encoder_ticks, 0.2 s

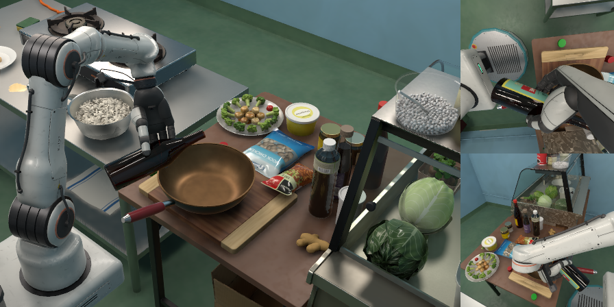R joints -20 17 103 -52 104 -53, 419 34 211, -60 -71 -37, 33 20 -92, 67, tips 20 24 176, 29 111 178, 6 112 178, -18 112 172, -39 108 155. Torso joints 431. Camera -419 -940 1236, 60 50 -62, 64 -77 1
1823,2241,3222,1462,3234,1447,67,20,24,176,29,111,178,6,112,178,-18,112,172,-39,108,155,431

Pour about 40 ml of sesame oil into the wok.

1819,2244,3228,1475,3254,1437,52,19,59,167,29,89,174,6,100,176,-18,105,172,-39,108,155,431
